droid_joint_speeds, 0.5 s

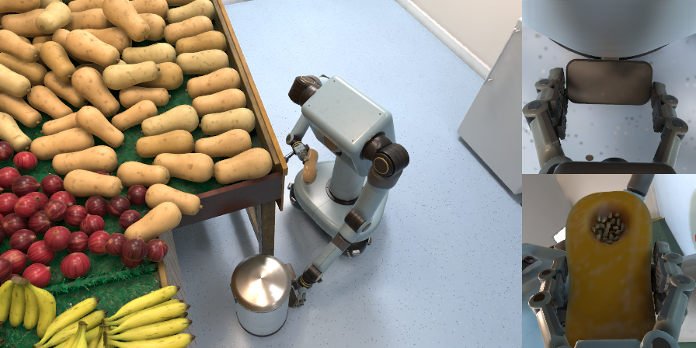R joints -34 21 105 131 -79 150, 141 -132 423, 32 93 17, -28 26 -92, 88. L joints 33 0 42 15 -26 -29, 516 215 41, 40 -11 -91, -29 -96 -1, 88. Torso joints 24. Camera 1024 681 1864, -36 -50 -79, -80 60 -1

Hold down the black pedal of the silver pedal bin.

[0.00, 0.00, 0.00, 0.00, 0.00, 0.00, 0.32, -0.60, 0.03, 0.63, 0.04, -0.02, 0.00, 0.25, 0.000]
